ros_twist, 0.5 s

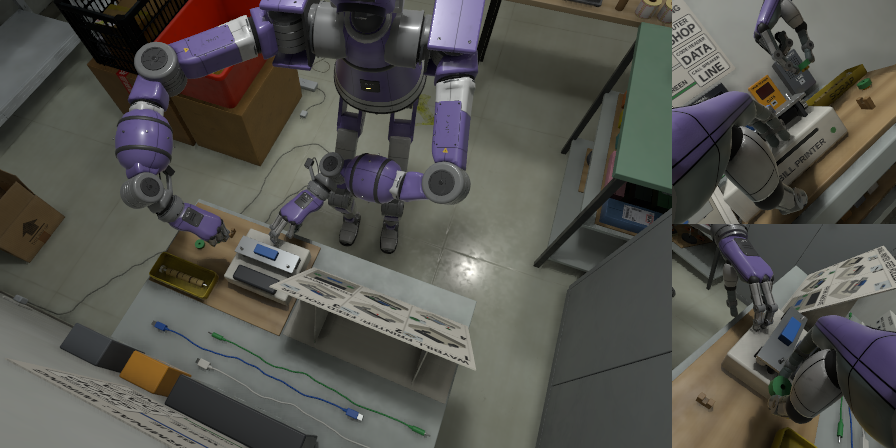R 521 -298 130, 1 0 -100, 9 100 0, 11, tips 15 29 124, 15 65 125, 7 45 63, -10 43 56. L 446 -152 52, 45 -26 -85, -73 44 -52, 60, tips 15 -10 124, 24 -84 125, 6 -85 125, -10 -40 66. Base. Camera 887 151 1086, -43 -15 -89, -22 97 -6

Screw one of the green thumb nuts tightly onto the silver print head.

right_twist: {linear: {x: 0.024, y: 0.158, z: 0.014}, angular: {x: 0.00, y: -0.01, z: 0.71}}
right_gripper: {position: 0.000}
right_thumb: {thumb_x: 0.000, thumb_y: 0.000, thumb_z: 0.000}
right_index: {index_x: 0.000, index_y: 0.000, index_z: 0.000}
right_middle: {middle_x: 0.000, middle_y: 0.000, middle_z: 0.000}
right_ring: {ring_x: 0.000, ring_y: 0.000, ring_z: 0.000}
left_twist: {linear: {x: 0.000, y: 0.000, z: 0.000}, angular: {x: 0.00, y: 0.00, z: 0.00}}
left_gripper: {position: 0.045}
left_thumb: {thumb_x: 0.000, thumb_y: 0.000, thumb_z: 0.000}
left_index: {index_x: 0.000, index_y: 0.000, index_z: 0.000}
left_middle: {middle_x: 0.000, middle_y: 0.002, middle_z: -0.001}
left_ring: {ring_x: 0.000, ring_y: 0.000, ring_z: 0.000}
cmd_vel: {linear: {x: 0.000, y: 0.000}, angular: {z: 0.000}}
